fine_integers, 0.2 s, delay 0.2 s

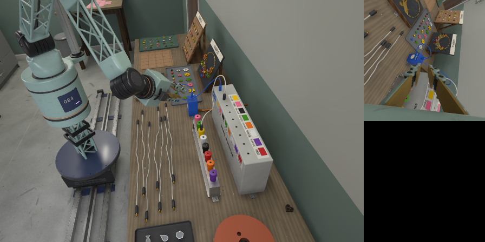R 823 217 212, -5 80 -60, 26 59 76, 26. Camera 1434 -450 844, -51 55 -66, 77 63 -7
82256,21730,21225,-3228,-26528,-13165,2638

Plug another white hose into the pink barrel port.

77584,23763,18539,7304,-28007,-10479,2641
